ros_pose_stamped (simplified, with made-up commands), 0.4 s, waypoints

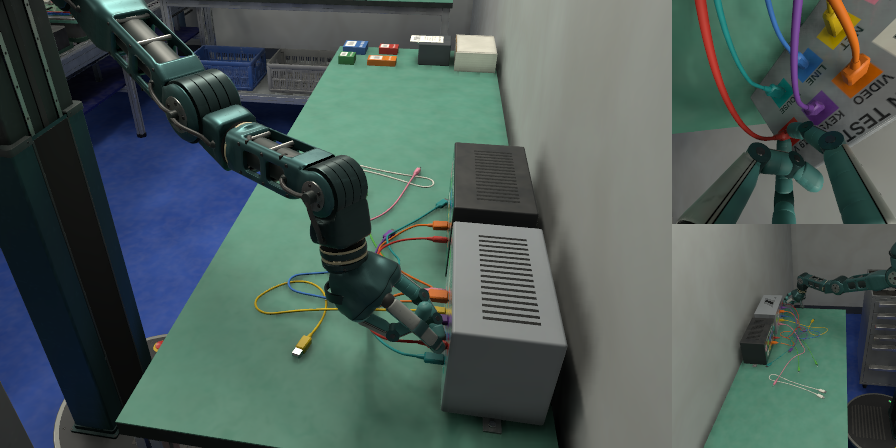R 684 -356 953, 77 -11 -63, 64 17 75, 19, tips 0 30 106, 11 7 154, -10 6 153. Base. Camera 661 -892 1488, -15 82 -56, 98 18 -1
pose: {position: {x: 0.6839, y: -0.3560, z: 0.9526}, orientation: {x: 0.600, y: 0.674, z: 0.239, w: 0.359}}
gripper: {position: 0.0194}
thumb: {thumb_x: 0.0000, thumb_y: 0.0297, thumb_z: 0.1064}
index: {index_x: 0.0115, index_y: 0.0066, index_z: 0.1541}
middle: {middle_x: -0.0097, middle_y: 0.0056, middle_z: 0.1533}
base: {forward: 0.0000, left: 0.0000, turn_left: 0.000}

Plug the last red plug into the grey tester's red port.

pose: {position: {x: 0.6880, y: -0.3547, z: 0.9521}, orientation: {x: 0.603, y: 0.676, z: 0.235, w: 0.351}}
gripper: {position: 0.0044}
thumb: {thumb_x: 0.0000, thumb_y: 0.0296, thumb_z: 0.1059}
index: {index_x: -0.0044, index_y: -0.0023, index_z: 0.1454}
middle: {middle_x: 0.0054, middle_y: -0.0033, middle_z: 0.1456}
